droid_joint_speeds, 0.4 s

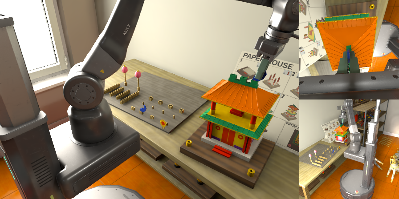R joints 39 40 62 7 85 46, 466 -377 326, -2 17 -99, -100 -8 1, 3. Torso joints 416. Base. Camera -261 -605 651, 61 61 -52, 70 -72 -2

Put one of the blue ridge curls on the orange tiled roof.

[0.00, 0.00, 0.00, 0.00, 0.00, 0.00, 0.84, 0.000, 0.000, 0.000, 0.000]
